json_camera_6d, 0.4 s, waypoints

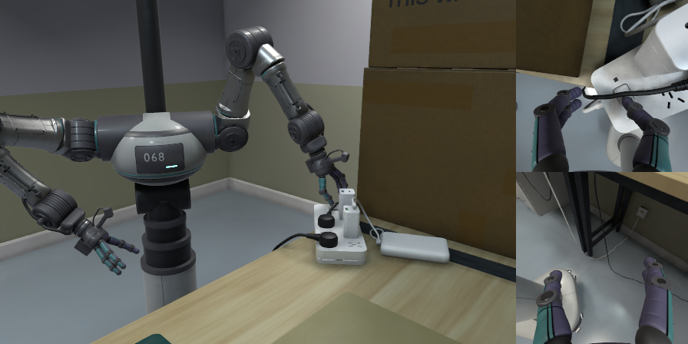R -263 174 819, 80 59 8, -1 15 -99, 83, tips 0 -50 96, 8 49 97, -8 49 97. L 180 54 929, 43 88 18, -60 43 -67, 43, tips 0 27 96, 8 -26 96, -8 -27 97. Camera 1152, -1 -96 -28
{"right": {"position": [-0.263, 0.174, 0.819], "rotation": [0.594, -0.794, -0.129, -0.013, 0.151, -0.988], "gripper": 0.083, "thumb": [0.000, -0.050, 0.096], "index": [0.008, 0.049, 0.097], "middle": [-0.008, 0.049, 0.097]}, "left": {"position": [0.180, 0.054, 0.929], "rotation": [0.674, -0.182, -0.716, -0.601, 0.429, -0.674], "gripper": 0.043, "thumb": [0.000, 0.027, 0.096], "index": [0.008, -0.026, 0.096], "middle": [-0.008, -0.027, 0.097]}}

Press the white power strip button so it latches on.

{"right": {"position": [-0.263, 0.175, 0.819], "rotation": [0.594, -0.794, -0.129, -0.013, 0.151, -0.988], "gripper": 0.083, "thumb": [0.000, -0.050, 0.096], "index": [0.008, 0.049, 0.097], "middle": [-0.008, 0.049, 0.097]}, "left": {"position": [0.179, 0.066, 0.931], "rotation": [0.672, -0.179, -0.718, -0.602, 0.433, -0.671], "gripper": 0.043, "thumb": [0.000, 0.028, 0.096], "index": [0.008, -0.027, 0.096], "middle": [-0.008, -0.027, 0.097]}}
